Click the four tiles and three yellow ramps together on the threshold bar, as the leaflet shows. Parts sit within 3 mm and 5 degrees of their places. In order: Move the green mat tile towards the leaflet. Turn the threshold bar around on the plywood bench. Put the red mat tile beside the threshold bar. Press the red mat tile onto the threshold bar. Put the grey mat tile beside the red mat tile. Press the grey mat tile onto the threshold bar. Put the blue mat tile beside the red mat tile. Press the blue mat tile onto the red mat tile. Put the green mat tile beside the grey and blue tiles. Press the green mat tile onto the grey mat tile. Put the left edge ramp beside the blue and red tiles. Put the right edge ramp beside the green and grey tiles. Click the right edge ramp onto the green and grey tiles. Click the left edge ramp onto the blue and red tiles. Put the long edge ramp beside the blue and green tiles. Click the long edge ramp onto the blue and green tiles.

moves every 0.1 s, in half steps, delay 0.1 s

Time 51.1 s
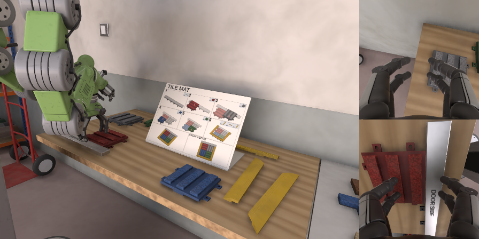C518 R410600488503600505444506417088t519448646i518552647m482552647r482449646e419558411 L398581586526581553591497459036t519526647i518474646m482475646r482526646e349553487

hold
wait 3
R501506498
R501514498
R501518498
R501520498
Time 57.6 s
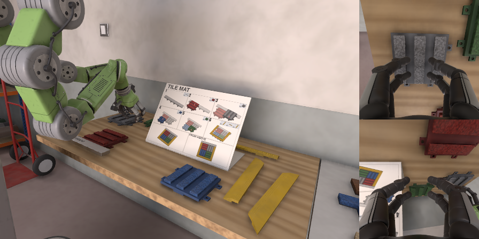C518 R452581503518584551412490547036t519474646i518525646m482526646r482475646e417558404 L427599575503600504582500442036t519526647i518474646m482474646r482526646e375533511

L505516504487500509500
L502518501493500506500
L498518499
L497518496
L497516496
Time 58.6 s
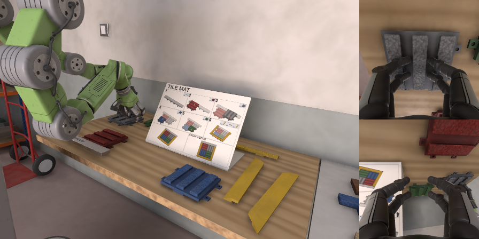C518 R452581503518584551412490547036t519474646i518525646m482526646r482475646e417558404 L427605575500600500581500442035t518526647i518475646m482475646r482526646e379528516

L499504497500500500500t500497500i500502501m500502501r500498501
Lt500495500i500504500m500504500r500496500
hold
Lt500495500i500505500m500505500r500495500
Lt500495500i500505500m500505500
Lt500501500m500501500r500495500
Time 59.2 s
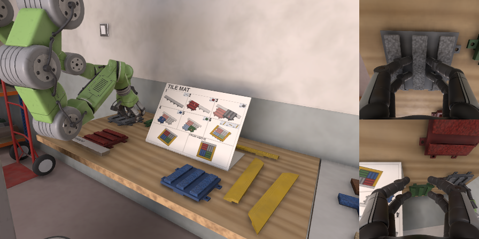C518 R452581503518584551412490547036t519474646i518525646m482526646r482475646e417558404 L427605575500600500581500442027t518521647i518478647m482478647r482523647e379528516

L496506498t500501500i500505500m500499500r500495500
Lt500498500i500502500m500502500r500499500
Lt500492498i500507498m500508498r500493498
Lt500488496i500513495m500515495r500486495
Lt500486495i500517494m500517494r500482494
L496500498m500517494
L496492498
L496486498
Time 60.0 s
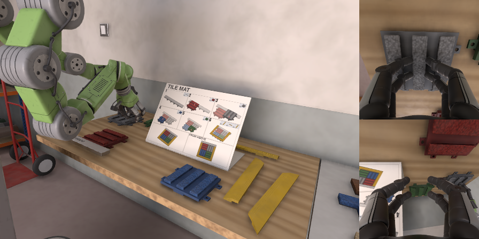C518 R452581503518584551412490547036t519474646i518525646m482526646r482475646e417558404 L427605575500600500581500442024t518520646i518480646m482480646r482520646e379529516

L499480497
L499472497
L501464498
L499458497
L499458497
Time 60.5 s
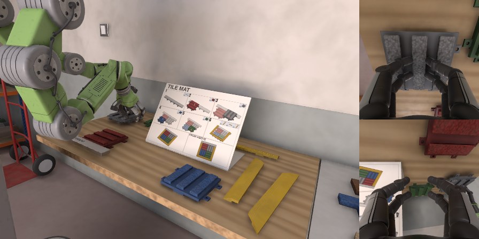C518 R452581503518584551412490547036t519474646i518525646m482526646r482475646e417558404 L427598575500600500581500442024t518519646i518480646m482480646r482520646e378527515

L498458499
L499464497
L499474497
L499482497e501498503
L498488499e499500502
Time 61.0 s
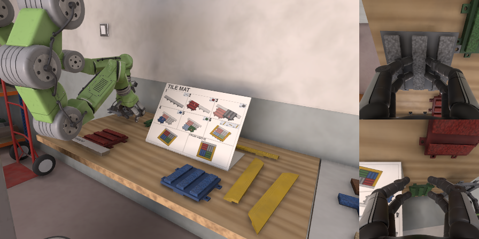C518 R452581503518584551412490547036t519474646i518525646m482526646r482475646e417558404 L427591575500600500581500442024t518519646i518480646m482480646r482520646e378526515

L498492499e499498502
Le501496503
hold
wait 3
B499501500
B493507500
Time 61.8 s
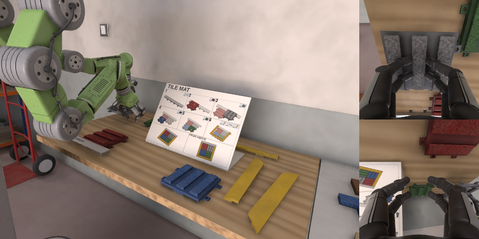C518 R452581503518584551412490547036t519474646i518525646m482526646r482475646e417558404 L427590575500600500581500442024t518519646i518480646m482480646r482520646e378526515

B483516500
B475524500
B475525500
B482518500
hold
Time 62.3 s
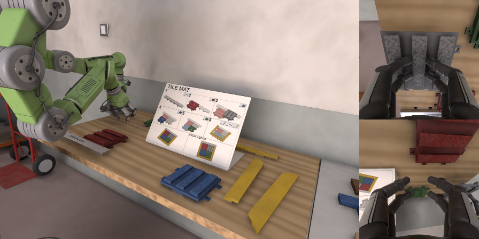C518 R437581500518584551412491547036t519474646i518525646m482526646r482475646e403558401 L412589572500600500581500442024t518519646i518480646m482480646r482520646e364526512

hold
hold
hold
R493496497500500500500
hold
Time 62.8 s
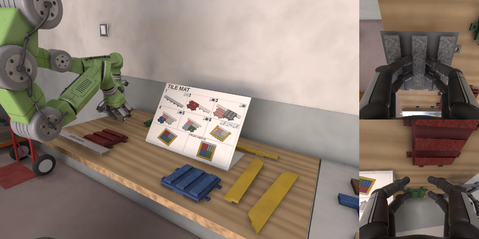C518 R439582501517585550412490547036t519474646i518525646m482526646r482475646e403558401 L414591573499600500581501442024t518519646i518480646m482480646r482520646e364526512

hold
hold
R504502502
hold
L500498496500502500500
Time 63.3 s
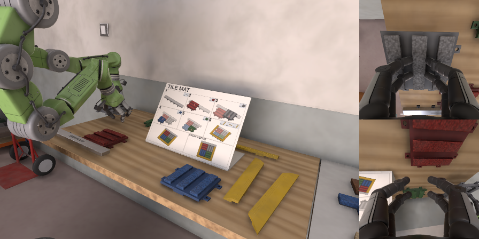C518 R438581501517585550412490547036t519474646i518525646m482526646r482475646e403558402 L413590572500600500581500442024t518519646i518480646m482480646r482520646e364525512

L493496490500510500500
R495496496 L490494484500522500500
L489496477500536500500
L485498471500548500500
L484498464500560500500
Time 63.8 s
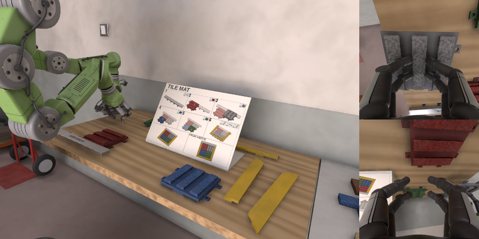C518 R437581500517585550412490547036t519474646i518525646m482526646r482475646e403558401 L411590569500600500568500427024t518519646i518480646m482480646r482520646e361529508

L483498461500566500500
L481498460500568500500
L481498460498568499500
L481498460497568501500
L481498460499568502500e482526472
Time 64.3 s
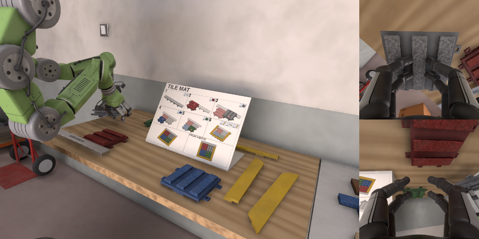C518 R438581500517585550412490547036t519474646i518525646m482526646r482475646e403558401 L406590559500600500513500401024t518519646i518480646m482480646r482520646e355537499

Re500504504 L481498460500568500500e482530472
L481498460500568500500
L481498460499568502500
L482498458499568502500
L483498461497568501500
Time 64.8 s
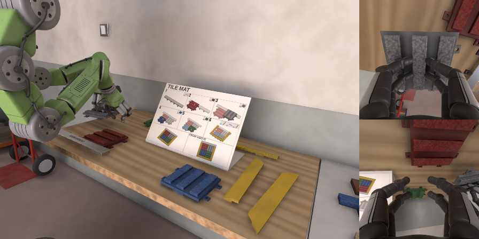C518 R438581500517585550412490547036t519474646i518525646m482526646r482475646e403559402 L401590548500600501452501413024t518519646i518480646m482480646r482520646e350544491

L481498460497568501500
L481498460500568500500
L481500460500568500500
L481500460500568500500
L481498460499568502500
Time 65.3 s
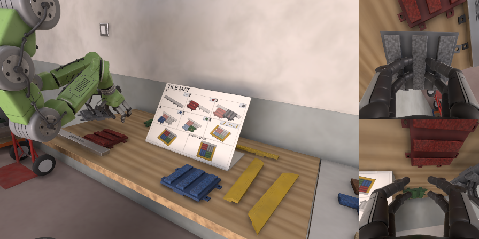C518 R438581500517585550412490547036t519474646i518525646m482526646r482475646e403559402 L396590538501600500409501459024t518519646i518480646m482480646r482520646e344548483

L483498461499568502500
L483500461500568500500
L481504460500568500500e476506471
L482506463499566502500e478502472
L483512466499560502500e479504475
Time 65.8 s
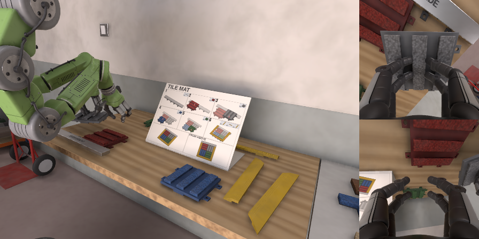C518 R437581500517585551412490547036t519474646i518525646m482526646r482475646e403558401 L391591527501600501404500527024t518519646i518480646m482480646r482520646e338551475

L486522469500550500500
L491530476500538500500
L492532483500526500500
L495528491498514499500
L497520496
